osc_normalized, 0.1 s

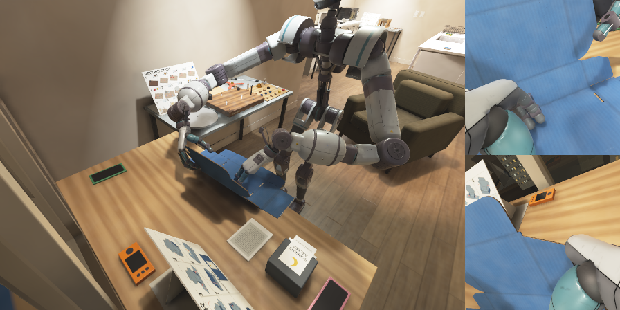R 824 -102 125, -35 80 -49, 89 13 -43, 76, tips 21 10 153, 30 106 154, 6 106 155. L 692 45 32, -6 -33 -94, -100 -2 7, 80, tips 21 -8 153, 30 -108 155, 6 -108 154. Base. Camera 1297 519 751, -58 -54 -62, -70 71 4

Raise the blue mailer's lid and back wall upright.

[-0.064, -0.006, -0.057, 0.002, -0.089, 0.031, -0.23, 0.000, 0.000, 0.000, 0.000, 0.000, 0.000, 0.000, 0.000, 0.000, 0.000, 0.000, 0.000, 0.000, 0.000, 0.000, -0.41, 0.000, 0.000, 0.000, 0.000, 0.000, 0.000, 0.000, 0.000, 0.000, 0.000, 0.000, 0.000]
